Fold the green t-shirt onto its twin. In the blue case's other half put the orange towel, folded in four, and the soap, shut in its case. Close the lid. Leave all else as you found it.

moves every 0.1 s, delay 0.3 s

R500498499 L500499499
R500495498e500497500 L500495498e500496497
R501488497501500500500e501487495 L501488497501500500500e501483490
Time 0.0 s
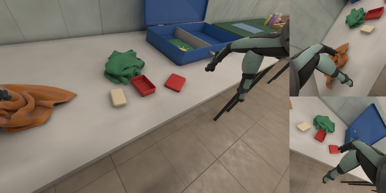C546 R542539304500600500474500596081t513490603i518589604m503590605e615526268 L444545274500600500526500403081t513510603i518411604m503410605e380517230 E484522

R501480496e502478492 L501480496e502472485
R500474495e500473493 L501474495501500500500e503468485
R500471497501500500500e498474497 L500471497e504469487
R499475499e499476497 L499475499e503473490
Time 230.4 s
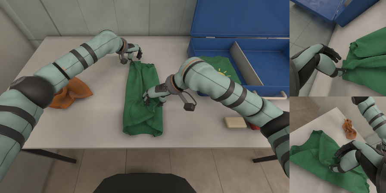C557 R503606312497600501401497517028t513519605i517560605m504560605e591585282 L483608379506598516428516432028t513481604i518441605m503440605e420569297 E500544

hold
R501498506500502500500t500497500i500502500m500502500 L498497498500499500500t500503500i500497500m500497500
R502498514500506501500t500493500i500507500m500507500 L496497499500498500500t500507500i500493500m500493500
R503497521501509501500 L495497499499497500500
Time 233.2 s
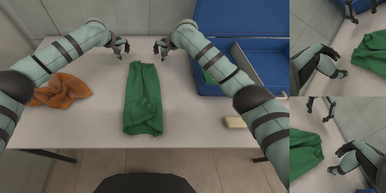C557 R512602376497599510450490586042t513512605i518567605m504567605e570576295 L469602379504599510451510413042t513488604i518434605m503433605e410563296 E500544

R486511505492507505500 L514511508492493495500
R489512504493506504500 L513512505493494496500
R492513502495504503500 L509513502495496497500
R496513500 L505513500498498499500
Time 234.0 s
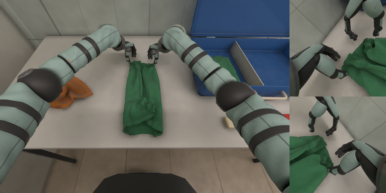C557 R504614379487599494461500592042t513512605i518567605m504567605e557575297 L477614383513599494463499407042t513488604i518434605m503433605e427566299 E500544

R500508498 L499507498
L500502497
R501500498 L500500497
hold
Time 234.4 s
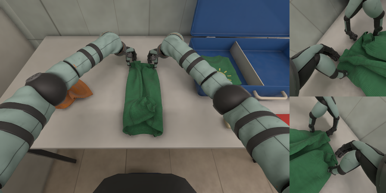C557 R504620379487599495461500592042t513512605i518567605m504567605e556577296 L477620384513599494463500407042t513488604i518434605m503433605e430569299 E500544

Rt500499500
Rt500502500i500497500m500497500 Lt500498500i500503500m500503500
Rt500505500i500498500m500499500 Lt500496500i500502500m500501500
Rt500510499i500495500m500497500 Lt500490499i500506500m500503500
Rt500502500i500499500m500499500 Lt501483497i500510498m500505499
Rt500505499i500496499m500497499 Lt501486498i500508499
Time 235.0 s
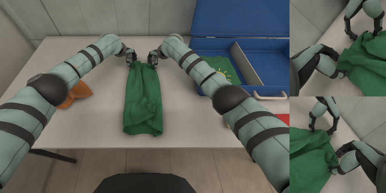C557 R504620380487599495461500592039t513514605i517565605m504565605e556577297 L477620384513599494463500407039t513487604i518435605m503435605e430569299 E500544

Rt500507499i500494499m500496499 Lt500494499i500504499
Rm500496499 Li500501500m500502500
Rt500512497i500492499m500495499 Lt499502501
Rt501514496i500491498m500494499 Lt499500501m500502501
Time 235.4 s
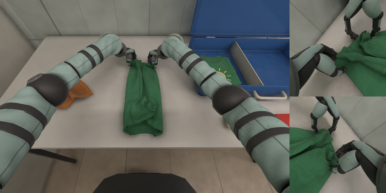C557 R504620379487599494461500592030t514519604i517561605m504562605e556577297 L477621384513599494463500407019t514473602i518444604m503439604e430569299 E500544

Rt501515496i500490498m500493499 Lt500494499i500505500m500504500
Ri500492498m500494499 Lt501487496i499509498m500506499
Rt500508498i500494499m500495500 Lt501486495i499510497m500507498
Rt500508497i500493498m500495499 Lt501488496i499509497m500506498
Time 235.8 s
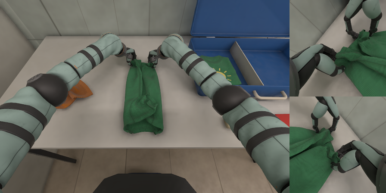C557 R504621379487599495461500592012t514531601i517553603m504557604e556578296 L477621384513599495463500407019t514474603i518444604m503441605e430569299 E500544

hold
Rt500509497i499491498m500495499 Lm501503500
Lt500492497i500507498m501503500
Ri499491497 Li500508498m500504500
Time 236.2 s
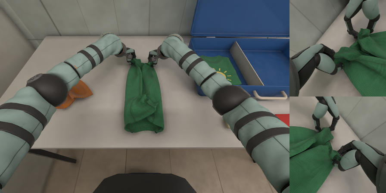C557 R504621379487599495461500592003t514535601i518550604m504550603e556578296 L477621384513599495463500407003t514464601i517450603m504448603e429569299 E500544

Rt501511496i500490496m500496499 Lt500491497m500504499
Ri500489496m500496499 L500498498t500490497i500509498m500504499
Li500509497m500504499
Rt500512495 Lt501489496i500510497
Rm500496499 Lt501488495i500511496m500505498
hold
Lm500505498
Rt501513495i499488496m501496498
hold
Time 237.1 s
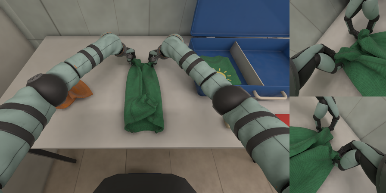C557 R504621379487599495461500592001t514535602i517550605m504548604e556578296 L477620384513599495463500407001t515464602i518451604m503451604e430569299 E500544

Rm500495498
Rm500495498 Lt500487495
Rt501514494i500487495
R501499498
Lm501505498
Li499512495
R500498498
R500495498 L500496498
R500490497 L500490497500501500500i500512496
R500484495500499500500 L500483495
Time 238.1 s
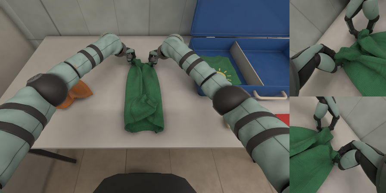C557 R504620379487599495461500592001t515535602i518550605m504548604e556578296 L477620384513599495463500407001t514464602i517451605m504451604e430569299 E500544

R500480494500498500500 L500478493501502500500m500505498
R500476492500497500500 L500475491501503500500t500486494i500512495
R501475491500497500500 L500474490500503500500m500505498
R501476491500497500500 L500474490499503500500i499512495
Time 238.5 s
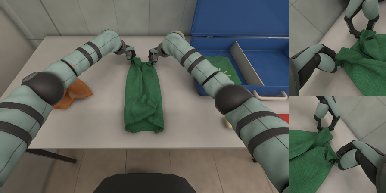C557 R504615378488599495460500592001t515535602i518550605m504547604e559577296 L477615382512599495461500408001t515464603i517451605m504451604e426567299 E500544

R501477490500497500500 L500476490499503500500
R501479489500497500500 L500478489500503499500e491490501
R500480488500497500500 L500479488500502499500
R500481486 L500480486500502500500
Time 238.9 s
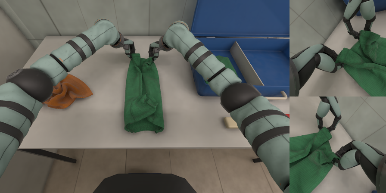C557 R504605374488599494456500590001t515535602i518550605m504547604e563575297 L477604379512599494457500410000t515464603i517451605m503452604e420564299 E500544

R501482484499498501500 L500480484500503500500
R502482483499497501500 L500481481500503500500
R501483481500497500500 L500483480500502500500
R500485480500498500500 L500484480499502500500
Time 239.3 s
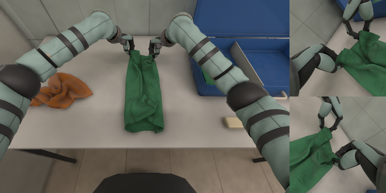C557 R505596368488599494452500588001t515535602i518550605m504547604e567574297 L477595372512599494453501412000t514464603i517451605m503452604e414560298 E500544

R500486480500497500500 L500485479499503500500
R501488479 L501487478500503500500
R501489479499498500500 L500489478500502500500
R501490479499497500500 L500489478499502500500
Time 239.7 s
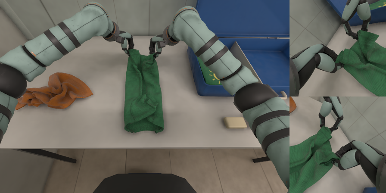C557 R505591361488599494449499586001t515535602i518550605m504547604e572574296 L477589364512599494451500413000t514464603i517451605m503452604e408557296 E500544

R501490477500497500500 L500490476499503500500
R501491476500497500500 L501491475500503500500
R501492475499497500500 L500492475500503500500
R501493475499498500500 L500493475
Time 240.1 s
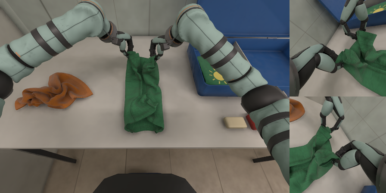C557 R505587351488599494446499584001t515535602i518550605m504547604e577574294 L478585354512599493447500415000t514464603i517451605m503452604e402555294 E500544

R501495476500498500500 L500495475499502500500
R501497476500497500500 L500497475499503500500i500513495
R501498476499497500500 L501498475500503500500
R501500476499497500500 L501500475500503500500
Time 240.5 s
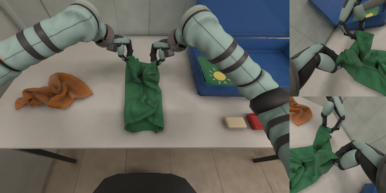C557 R506584341488599493443499582001t515535602i518550605m504547604e582574292 L478582344512599493445501417000t514464603i517451605m503452604e396554291 E500544

R501501476 L500501475499503500500m500505498
R501502476500498500500 L500502475499502500500
R501503476500497500500 L500503475500502500500
R501503477499497500500 L500504476500503500500
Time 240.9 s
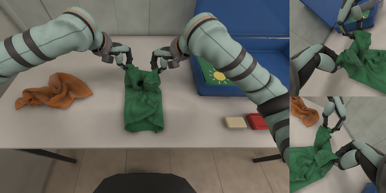C557 R506585330489599493440499580001t515535602i518550605m504547604e587575290 L478583333511599493441501419000t514464603i517451605m503452604e392554288 E500544

R501504478499497500500e504507494 L500504477499503500500
R501505479500497500500 L500505478499503500500
R501506479500498500500 L501506479
R501507480500498500500 L501508479500502500500
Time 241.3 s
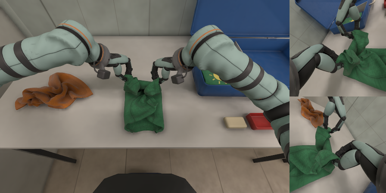C557 R506587320489599492436499577001t515535602i518550605m504547604e590577287 L478585323511599492438501421000t514464603i517451605m503453604e388554285 E500544

R501509480500497500500 L500510479500503500500
R500510481499497500500 L500511480500503500500
R500512482499498500500 L500512482500503500500
R501513484500498500500 L500513484
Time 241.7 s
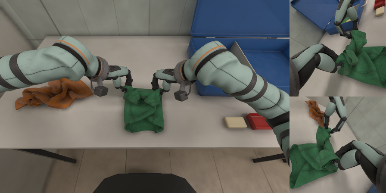C557 R507592311489599492433499574001t515535602i518550605m504547604e593580284 L478590312511599492435501424000t514464603i517451605m503453604e386556283 E500544

R501513485500497500500e501515490 L500514485500502500500
R500514487500497499500e500516489 L501515487500503500500
R500516490500497499500 L500517489499503500500
R501517491500497500500 L500519490500503500500
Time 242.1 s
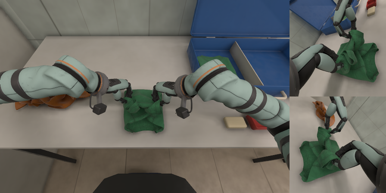C557 R507597305489599491431499572000t515535602i518550605m504547604e594585279 L478596306511599492433501426000t514464603i517451605m503453604e384561281 E500544

R501520491500497500500 L500521490500503500500
R500520491500497500500 L500521491500503500500
R500519493500497500500 L500521493500503500500
R500516495500497500500 L500517494500503500500
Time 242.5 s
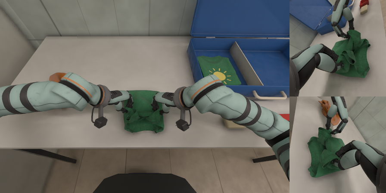C557 R507607301490599491427499569000t515535602i518550605m504547604e595592274 L478606302511599491429501430000t515464603i517451605m503453604e384567278 E500544

R500511496 L500512495
R501506496 L500507497
R501502498
hold
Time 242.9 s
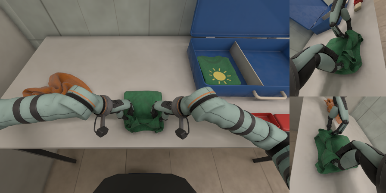C557 R507613299490599490425499566000t515535602i518550605m504547604e595596268 L478613300510599490427501432000t515464603i517451605m503453604e383573275 E500544

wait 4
R500498500
hold
hold
hold
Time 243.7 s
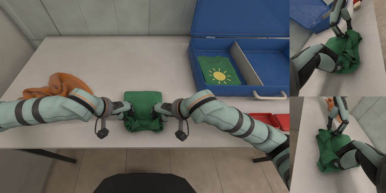C557 R507614298490599490425499566000t515535602i518550605m504547604e595597268 L478614300510599490427501432000t515464603i517451605m503453604e383573275 E500544

L501499499
hold
hold
hold
R501500498 L499500498
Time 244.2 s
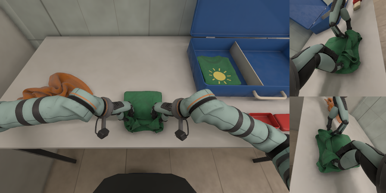C557 R507614299490599490425499566000t515535602i518550605m504547604e595597268 L478614300510599490427501432000t515464603i517451605m503453604e384574275 E500544

R501501497t499508497i499491497m500500499 L499501497t500491496i501509497m501501499
R501501496t498495500i500502499m500508501 L500501496t499505500i501498499m500493500
R501501497t497483502i500511500m500514501 L500501496t498517502i501488500m500486501
Rt498481502i501513500m500515501 Lt498520502i500486500m500486501
R500498499t498483502i500512501m500510501 L500498499t498517502i500486501
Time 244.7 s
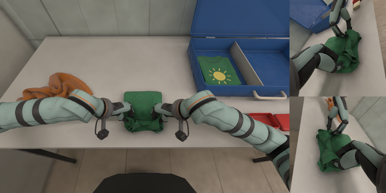C557 R508615298490599490425499566002t515535602i517550605m504548604e596597267 L478615299510599490427501432002t515465603i518451605m504451604e383574274 E500544

R500493499t500492500i500505500 L499493499t499508500i500494500m500496500
R501487499e499496506 L499487499
R501480499 L499480499i500501500
R502476500 L498477499
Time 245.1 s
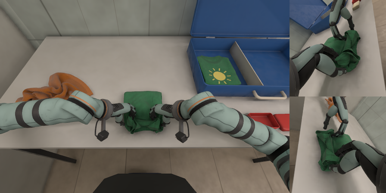C557 R508614298490599490425499566034t512516605i518563605m504562605e596597267 L478614298510599490427501432034t513484605i518436605m503437605e383574274 E500544

R502479500 L498479499
R501484499 L499484499
R500491499 L500491499
hold
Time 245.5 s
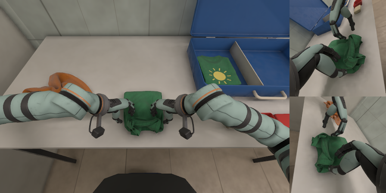C557 R509605298491599490425499566034t513516604i518563605m504563605e597591272 L477605298510599491427501432034t512484604i518437605m503437605e382567276 E500544

hold
R501498507500503500500t500498501i500502501m500502500 L499498507500497500500t500502500i500498500m500498500
R503497515500507500500t500492501i500508501m500508500 L498497515500493500500t500508500i500492500m500492500
R504497522500510500500t500491500i500510500m500510500 L497497521500490501500t500510500i500490500m500490500
